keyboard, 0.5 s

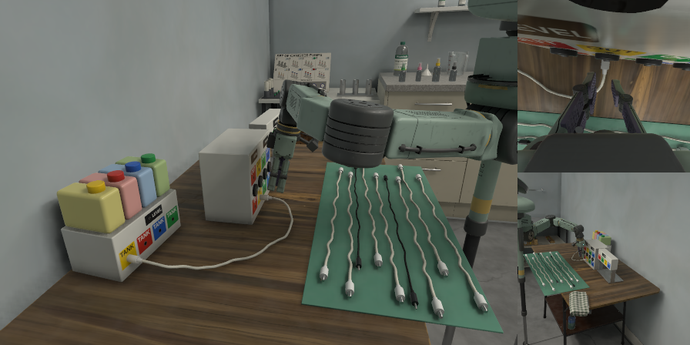R 36 390 889, -20 98 3, 14 -1 99, 26. Base. Camera 1229, -1 37 93, 100 4 0

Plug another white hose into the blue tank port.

> d24 r2 s31 q19
